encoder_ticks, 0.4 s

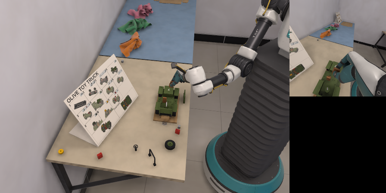R joints 33 -7 67 -54 -110 135, 504 -318 990, 31 -37 -88, -73 -69 3, 0, tips 16 37 124, 16 54 126, 7 45 63, -10 43 56, -22 42 51. Torso joints 448. Base. Camera 1208 413 1877, -42 -58 -70, -81 59 -1
2423,1967,2814,1434,794,3587,0,16,37,124,16,54,126,7,45,63,-10,43,56,-22,42,51,448,0,0,2048

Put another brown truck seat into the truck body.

2415,1969,2801,1442,808,3605,0,17,48,120,19,42,122,7,45,63,-11,42,56,-21,42,51,448,0,0,2048
